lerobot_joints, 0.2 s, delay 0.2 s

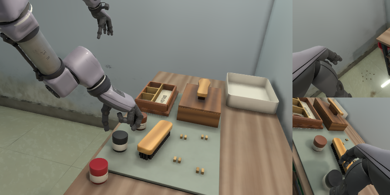R joints -55 9 89 -62 -31 116, 54 -380 88, 0 0 -100, 58 -82 0, 62, tips 15 8 125, 24 85 126, 5 85 125, -11 40 66, -27 38 59. L joints 29 -17 56 158 50 -168, 623 -11 218, 0 0 -100, -100 0 0, 96, tips 15 12 123, 26 -105 124, 5 -106 125, -16 -106 122, -40 -102 103. Torso joints 739. Base. Camera -520 -649 479, 86 29 -42, 35 -93 7
{"right_j1.pos": -54.6, "right_j2.pos": 9.1, "right_j3.pos": 89.5, "right_j4.pos": -61.9, "right_j5.pos": -31.4, "right_j6.pos": 116.3, "right_grip.pos": 65, "right_thumb_x.pos": 15.2, "right_thumb_y.pos": 8.2, "right_thumb_z.pos": 124.7, "right_index_x.pos": 24.0, "right_index_y.pos": 85.2, "right_index_z.pos": 125.6, "right_middle_x.pos": 5.0, "right_middle_y.pos": 85.3, "right_middle_z.pos": 125.4, "right_ring_x.pos": -11.3, "right_ring_y.pos": 40.2, "right_ring_z.pos": 65.7, "right_little_x.pos": -27.1, "right_little_y.pos": 37.7, "right_little_z.pos": 59.0, "left_j1.pos": 29.4, "left_j2.pos": -17.0, "left_j3.pos": 55.9, "left_j4.pos": 157.8, "left_j5.pos": 50.2, "left_j6.pos": -167.7, "left_grip.pos": 100, "left_thumb_x.pos": 15.0, "left_thumb_y.pos": 12.0, "left_thumb_z.pos": 123.1, "left_index_x.pos": 25.9, "left_index_y.pos": -105.4, "left_index_z.pos": 124.4, "left_middle_x.pos": 5.0, "left_middle_y.pos": -106.2, "left_middle_z.pos": 125.3, "left_ring_x.pos": -16.1, "left_ring_y.pos": -106.3, "left_ring_z.pos": 121.7, "left_little_x.pos": -39.7, "left_little_y.pos": -102.0, "left_little_z.pos": 103.2, "t1.pos": 738.6, "forward.pos": 0.0, "left.pos": 0.0, "turn_left.pos": 0.0}

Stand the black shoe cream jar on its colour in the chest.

{"right_j1.pos": -54.6, "right_j2.pos": 9.1, "right_j3.pos": 89.1, "right_j4.pos": -61.4, "right_j5.pos": -31.3, "right_j6.pos": 116.4, "right_grip.pos": 65, "right_thumb_x.pos": 15.3, "right_thumb_y.pos": 7.9, "right_thumb_z.pos": 124.7, "right_index_x.pos": 24.1, "right_index_y.pos": 85.4, "right_index_z.pos": 125.6, "right_middle_x.pos": 5.0, "right_middle_y.pos": 85.5, "right_middle_z.pos": 125.4, "right_ring_x.pos": -11.6, "right_ring_y.pos": 40.7, "right_ring_z.pos": 65.4, "right_little_x.pos": -27.4, "right_little_y.pos": 38.0, "right_little_z.pos": 58.9, "left_j1.pos": 29.4, "left_j2.pos": -17.0, "left_j3.pos": 55.9, "left_j4.pos": 157.8, "left_j5.pos": 50.1, "left_j6.pos": -167.7, "left_grip.pos": 100, "left_thumb_x.pos": 15.0, "left_thumb_y.pos": 12.0, "left_thumb_z.pos": 123.1, "left_index_x.pos": 25.9, "left_index_y.pos": -105.4, "left_index_z.pos": 124.4, "left_middle_x.pos": 5.0, "left_middle_y.pos": -106.2, "left_middle_z.pos": 125.3, "left_ring_x.pos": -16.1, "left_ring_y.pos": -106.3, "left_ring_z.pos": 121.7, "left_little_x.pos": -39.7, "left_little_y.pos": -102.0, "left_little_z.pos": 103.2, "t1.pos": 738.6, "forward.pos": 0.2, "left.pos": 0.1, "turn_left.pos": 0.0}
